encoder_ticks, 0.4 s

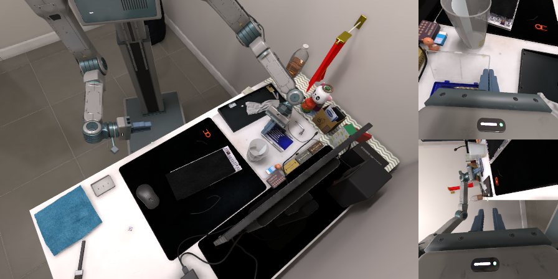R joints 0 -7 95 67 -97 5, 432 10 885, -9 96 -28, 0 -28 -96, 20. L joints 8 44 58 92 -75 83, 515 538 788, 33 -62 -71, -88 -47 0, 0. Torso joints 837. Camera 952 102 1720, -43 16 -89, 23 97 6
2049,1967,3132,2815,939,2106,20,2139,2544,2706,3092,1193,2994,0,837

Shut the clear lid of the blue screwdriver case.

2049,1967,3132,2814,939,2106,20,2141,2516,2835,2796,1176,3186,3,836
